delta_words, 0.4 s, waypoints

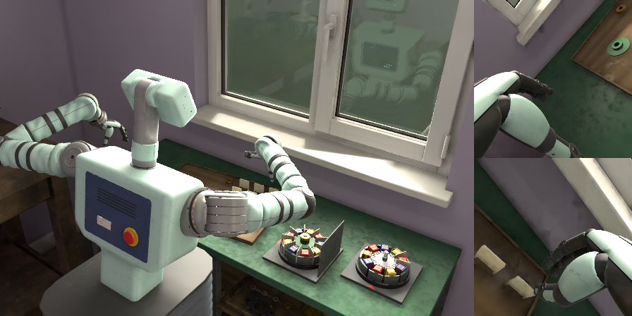R 148 917 1497, 0 100 0, 47 0 88, 18, tips 13 24 104, 20 54 105, 5 54 105. L -430 813 1550, 0 100 0, -58 0 -82, 81, tips 13 10 103, 18 -89 104, 3 -90 105. Base. Camera 1782, 1 49 87, 100 -1 0

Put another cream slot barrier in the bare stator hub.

R right 2 down 37 away 1 tipaway 0 open 1t500501500i500499500m500499500 L right 0 B500500500
